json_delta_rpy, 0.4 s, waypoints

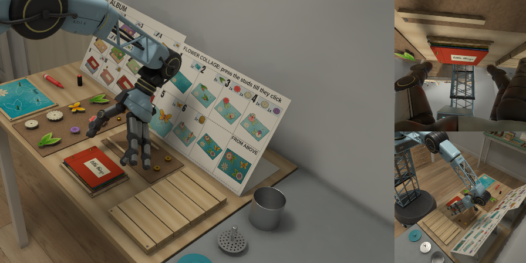R 765 -30 899, -66 8 -75, -12 -99 -1, 129, tips 0 -78 176, 30 125 157, 0 75 178, -30 125 157. Base. Camera 110 -757 1666, 67 45 -59, 61 -79 10

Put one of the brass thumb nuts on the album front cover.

{"arm": {"position": {"x": 6.6, "y": -3.1, "z": 65.1}, "rotation": {"roll": -1.5, "pitch": -6.5, "yaw": 28.4}, "grip": 0.68, "thumb": {"thumb_x": 0.0, "thumb_y": 10.4, "thumb_z": 0.2}, "index": {"index_x": 0.0, "index_y": 0.1, "index_z": -0.1}, "middle": {"middle_x": 0.0, "middle_y": -16.9, "middle_z": 0.0}, "ring": {"ring_x": 0.0, "ring_y": 0.2, "ring_z": 0.4}}, "base": {"forward": 0.1, "left": 0.0, "turn_left": 0.0}}
